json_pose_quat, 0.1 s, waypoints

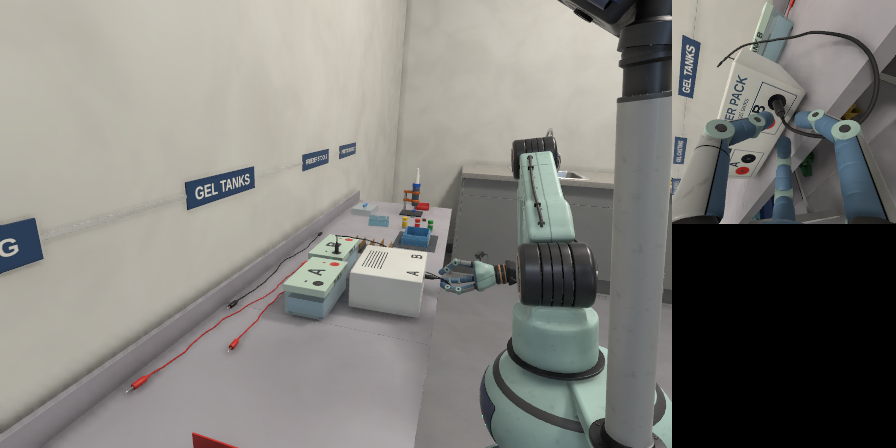R 153 -402 46, 97 0 -25, -25 5 -97, 28, tips 0 -22 147, 19 11 147, -19 11 146. Base. Camera 163 737 542, 28 -91 -29, -95 -31 3
{"arm": {"position": [0.153, -0.402, 0.046], "rotation": [0.444, -0.545, 0.575, -0.419], "gripper": 0.028, "thumb": [0.000, -0.022, 0.147], "index": [0.019, 0.011, 0.147], "middle": [-0.019, 0.011, 0.146]}, "base": [0.000, 0.000, 0.000]}

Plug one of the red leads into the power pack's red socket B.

{"arm": {"position": [0.142, -0.403, 0.059], "rotation": [0.442, -0.546, 0.576, -0.418], "gripper": 0.029, "thumb": [0.000, -0.023, 0.147], "middle": [-0.020, 0.011, 0.146]}}
